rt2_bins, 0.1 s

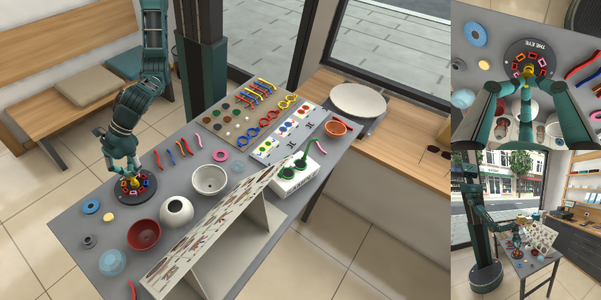R 523 286 91, 9 6 -99, -94 33 -7, 5, tips 0 -10 152, 9 5 152, -10 6 152. Base. Camera 719 824 759, -51 -41 -75, -63 77 1

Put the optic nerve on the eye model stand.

0 128 128 126 128 128 128 255 128 128 128 128 128 128 128 128 128 128 128 128
